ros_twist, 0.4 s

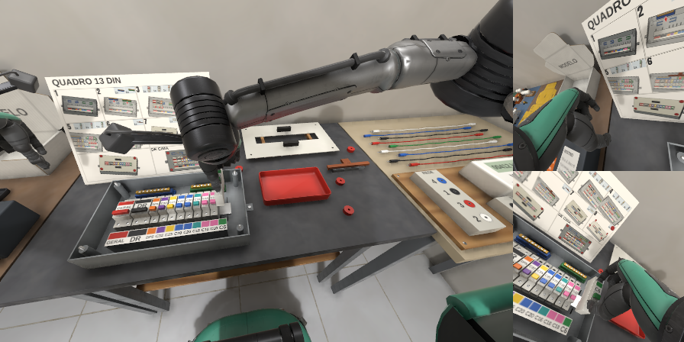R 409 27 142, 0 0 -100, 100 -1 0, 23, tips 16 21 125, 16 73 125, 7 45 63, -10 43 56, -22 42 51. L 525 437 150, 0 0 -100, -82 -58 0, 32, tips 15 -14 125, 15 -79 125, 6 -44 74, -10 -40 66, -21 -39 60. Base. Head -9 38. Camera 144 -14 427, 69 -12 -72, -15 -99 2

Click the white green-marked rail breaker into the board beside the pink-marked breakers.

right_twist: {linear: {x: 0.000, y: -0.003, z: -0.076}, angular: {x: -0.03, y: 0.01, z: 0.00}}
right_gripper: {position: 0.008}
right_thumb: {thumb_x: 0.000, thumb_y: 0.000, thumb_z: 0.000}
right_index: {index_x: 0.000, index_y: 0.000, index_z: 0.000}
right_middle: {middle_x: 0.000, middle_y: 0.000, middle_z: 0.000}
right_ring: {ring_x: 0.000, ring_y: 0.000, ring_z: 0.000}
right_little: {little_x: 0.000, little_y: 0.000, little_z: 0.000}
left_twist: {linear: {x: 0.000, y: 0.000, z: 0.000}, angular: {x: 0.00, y: 0.00, z: 0.00}}
left_gripper: {position: 0.033}
left_thumb: {thumb_x: 0.000, thumb_y: 0.000, thumb_z: 0.000}
left_index: {index_x: 0.000, index_y: 0.000, index_z: 0.000}
left_middle: {middle_x: 0.000, middle_y: 0.000, middle_z: 0.000}
left_ring: {ring_x: 0.000, ring_y: 0.000, ring_z: 0.000}
left_little: {little_x: 0.000, little_y: 0.000, little_z: 0.000}
cmd_vel: {linear: {x: 0.000, y: 0.000}, angular: {z: 0.000}}
head: {pan: 0.00, tilt: 0.00}
